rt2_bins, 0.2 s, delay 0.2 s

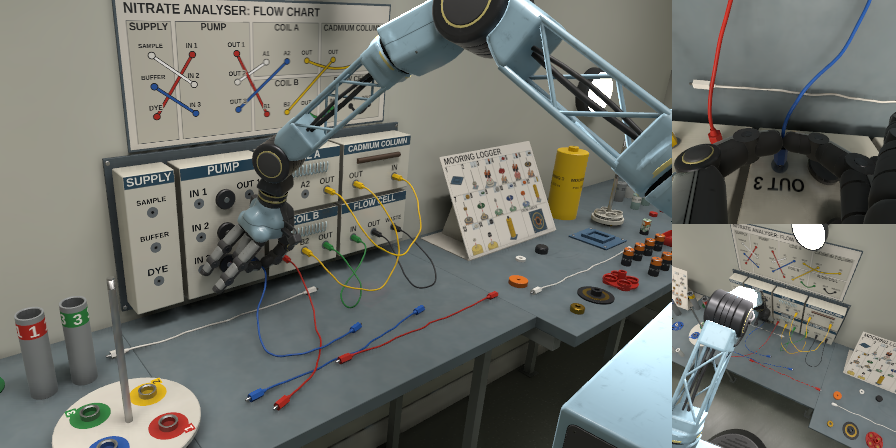R 924 52 108, 27 -1 -96, 5 100 0, 0, tips 0 -14 158, 30 119 162, 0 9 160, -30 115 165. Base. Camera 13 701 652, 67 -65 -37, -68 -73 3

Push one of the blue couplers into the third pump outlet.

0 131 128 129 128 126 129 254 128 129 128 128 128 128 128 127 127 128 128 128 128 128 128
